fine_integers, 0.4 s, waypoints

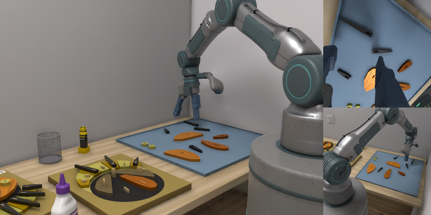R 686 -81 64, -16 -6 -99, -90 -40 17, 89. Base. Camera -566 756 472, 86 -46 -24, -47 -88 0
68629,-8114,6443,25123,-16387,-1516,8863,0,0,0

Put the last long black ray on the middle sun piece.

73294,-12409,3112,23551,-18544,-1790,8862,3,-12,-1
